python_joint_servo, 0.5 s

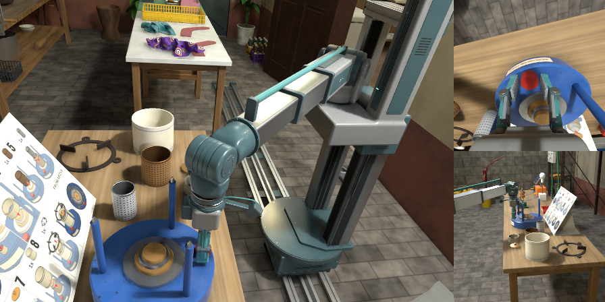R joints -47 92 190 200 0 -92 57, 632 621 81, 0 0 -100, 17 98 0, 42. Torso joints 593. Camera 723 1082 637, -21 -81 -55, -98 18 10
arm.servo_j([-0.818, 1.600, 0.190, 0.200, 0.000, -1.599, 0.993])
arm.gripper.move(0.042)
torso.move(0.593)

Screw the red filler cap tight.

arm.servo_j([-0.820, 1.600, 0.191, 0.200, -0.007, -1.601, -0.204])
